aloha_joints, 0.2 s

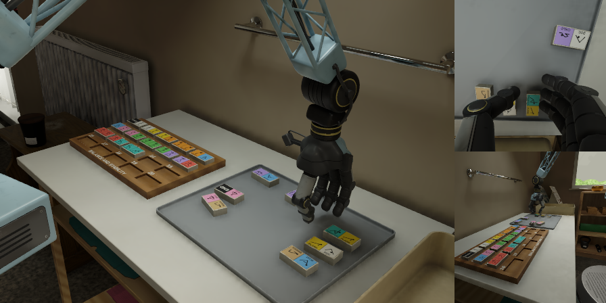R joints 35 46 7 100 -8 33 -8, 660 -344 829, 3 -1 -100, 96 -26 3, 39, tips 0 -32 175, 30 30 178, 0 30 178, -30 30 178. Torso joints 504. Camera -145 -607 1365, 76 47 -44, 53 -85 1
[0.617, 0.802, 0.125, 1.746, -0.146, 0.571, -0.144, 0.26, 0.000, -0.032, 0.175, 0.030, 0.030, 0.178, 0.000, 0.030, 0.178, -0.030, 0.030, 0.178, 0.504]

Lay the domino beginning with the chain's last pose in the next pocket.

[0.676, 0.844, 0.131, 1.684, -0.157, 0.588, -0.196, 0.26, 0.000, -0.032, 0.175, 0.030, 0.030, 0.178, 0.000, 0.031, 0.178, -0.030, 0.030, 0.178, 0.505]
